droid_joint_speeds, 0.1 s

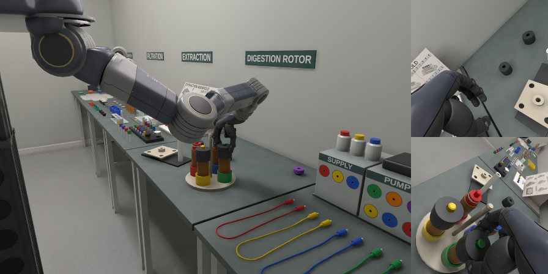R joints 24 62 -61 52 87 -85 -79, 559 -104 921, 0 0 -100, -14 99 0, 44, tips 15 17 124, 24 77 125, 6 76 125, -10 40 64, -21 39 58. L joints 91 92 -94 106 85 -49 9, 452 378 1032, 0 0 -100, -99 15 0, 23, tips 15 -28 124, 24 -66 125, 6 -66 125, -10 -40 66, -22 -39 60. Torso joints 632. Base. Camera 27 -891 1245, 48 83 -29, 87 -50 -1

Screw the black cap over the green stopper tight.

[0.00, -0.03, 0.00, -0.02, -0.02, 0.02, -0.03, 0.70, -0.005, -0.031, 0.019, 0.000, 0.000, 0.000, 0.000, 0.000, 0.000, 0.000, 0.000, -0.019, 0.002, 0.010, -0.018, 0.00, 0.00, 0.00, 0.01, 0.00, 0.00, 0.01, 0.76, 0.000, 0.000, 0.000, 0.000, 0.000, 0.000, 0.000, 0.000, 0.000, 0.000, 0.000, 0.000, 0.000, 0.000, 0.000, 0.000, 0.000, 0.000, 0.00]
